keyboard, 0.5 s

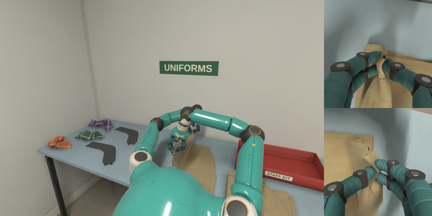R 51 530 857, -29 95 14, -91 -32 26, 0, tips 0 -12 145, 12 3 146, -12 2 146. L 215 611 1245, -6 90 43, 95 18 -25, 0, tips 0 14 144, 12 -3 146, -12 -4 146. Base. Camera 735, -1 32 95, 100 3 0

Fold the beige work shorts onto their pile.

R> a9 r3 w5 i1 e1 j1 L> a6 r2 w3 e1
